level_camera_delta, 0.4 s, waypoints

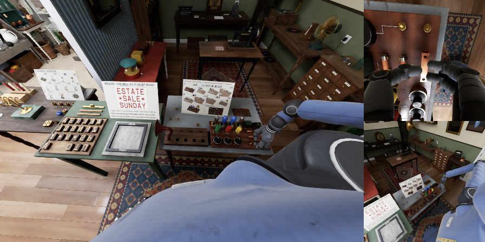R 537 813 387, 1 100 0, -5 0 -100, 9, tips 0 -16 158, 15 15 160, -15 15 160. Base. Head -20 54. Camera 884, 0 81 58, 100 1 0

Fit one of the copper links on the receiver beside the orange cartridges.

R501503499500500501491t500502499i500499499m500498499 B500500500
